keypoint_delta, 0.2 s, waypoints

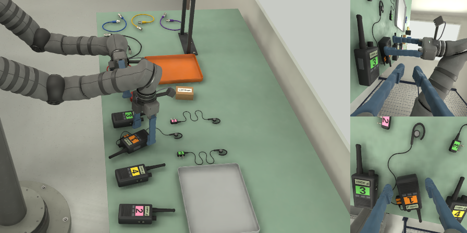R -46 1065 1072, -3 100 -1, 58 0 -82, 80. L -116 983 1195, 24 11 -97, -4 -99 -12, 21. Camera 1911, 4 68 74, 100 -6 0

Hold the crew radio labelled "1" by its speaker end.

R518448492500500500500500500 L500500500
